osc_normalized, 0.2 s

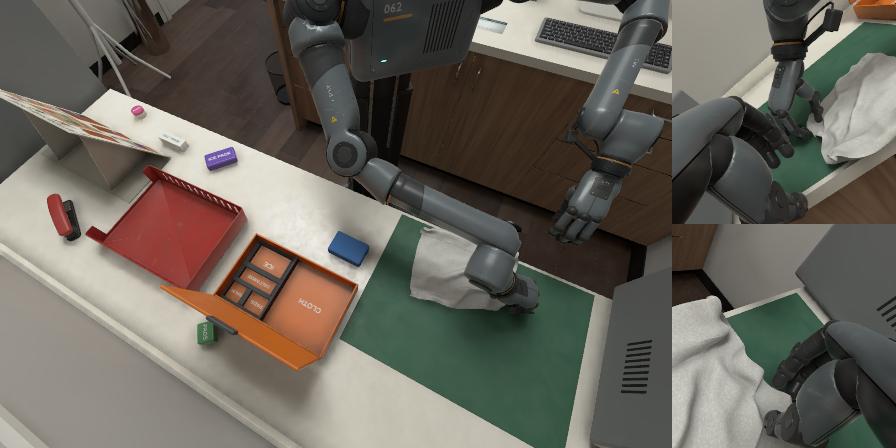R 639 98 17, 1 0 -100, 37 93 1, 21, tips 16 27 123, 25 65 125, 6 64 124, -14 64 121. L 532 231 123, 14 -12 -98, -74 65 -18, 36, tips 17 -20 123, 26 -73 124, 6 -73 125, -15 -73 121. Base. Camera 747 -298 800, -45 5 -89, 22 97 -5

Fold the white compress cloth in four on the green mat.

[-0.005, -0.017, 0.005, 0.000, 0.000, 0.000, 1.00, 0.018, 0.166, -0.077, -0.014, -0.104, -0.037, 0.000, -0.060, -0.021, 0.001, -0.008, 0.000, 0.000, 0.000, 0.000, 0.000, 0.000, 0.000, 0.25, 0.000, 0.000, 0.000, 0.000, 0.000, 0.000, 0.000, 0.000, 0.000, 0.000, 0.000, 0.000, 0.000, 0.000, 0.000]
